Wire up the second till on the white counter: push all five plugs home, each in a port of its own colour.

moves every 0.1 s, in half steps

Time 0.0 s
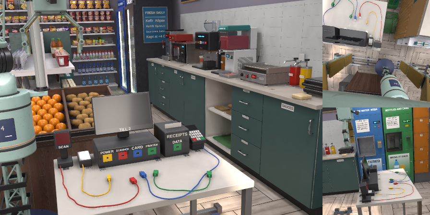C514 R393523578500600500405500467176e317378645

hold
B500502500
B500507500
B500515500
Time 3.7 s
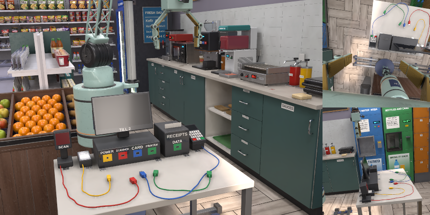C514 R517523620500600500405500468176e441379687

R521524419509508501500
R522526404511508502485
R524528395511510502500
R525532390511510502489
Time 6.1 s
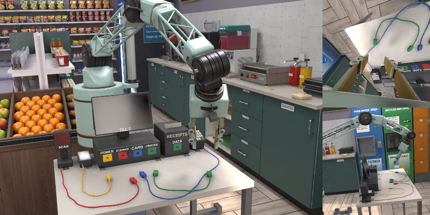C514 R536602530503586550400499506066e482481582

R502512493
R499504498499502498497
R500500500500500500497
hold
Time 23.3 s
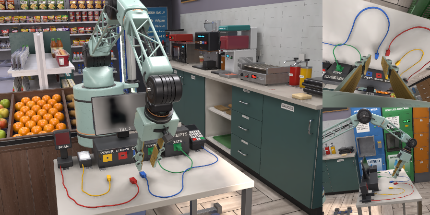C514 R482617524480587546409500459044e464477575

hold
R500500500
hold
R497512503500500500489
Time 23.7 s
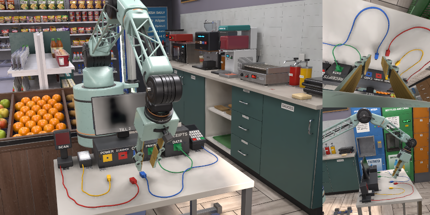C514 R482617524480587545409500459044e464476576

R492530512500502500500
R488544519500502500489
R489544521
R492534518
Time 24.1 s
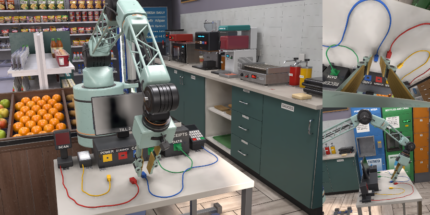C514 R480625527480587546409500459032e463478575

R494524513
R496514508
hold
R500502500
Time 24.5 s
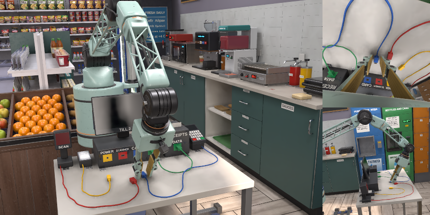C514 R480628529480587545409500459032e463479575

R500500500500500500468
hold
hold
hold
hold
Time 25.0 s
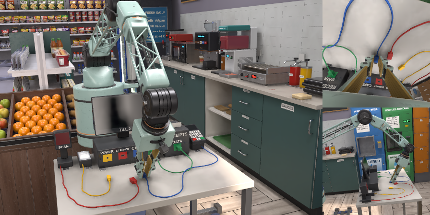C514 R480628529480587546409500459017e463479575

hold
hold
hold
R498480507500502500500
R499460520500506500500
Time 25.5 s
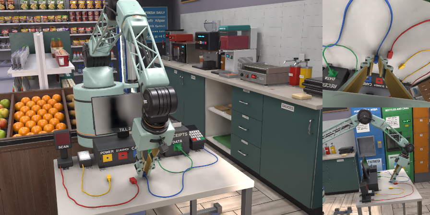C514 R479625530480587546408500460017e463478575

R496452546498508501500
R493462571500508500500
R491480583502508499500
R489490579502508499500
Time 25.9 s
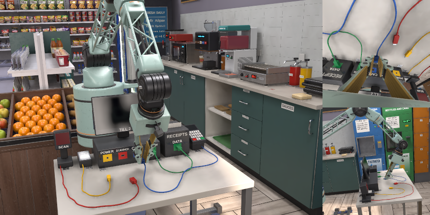C514 R478619544483588545406500466017e461462582

R489498562
R489500545
R493500526504500500500
R494500517
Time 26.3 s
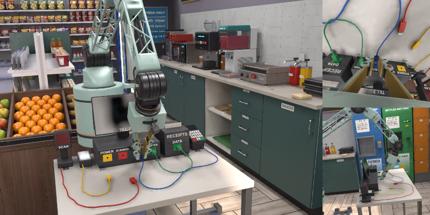C514 R476619552484587546406500467017e461456585

hold
hold
hold
R499502503
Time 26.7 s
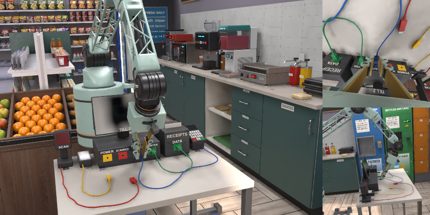C514 R475619553484587547406500467017e460456585

R498502507
R497500510
R497498510
R497500510
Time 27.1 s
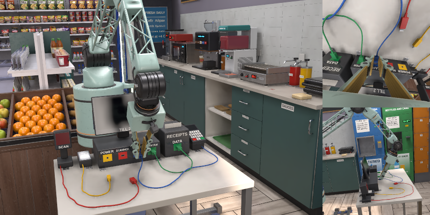C514 R475619555484587547406500467017e460455585

R497500510
R497502510
R495500510
R496502512
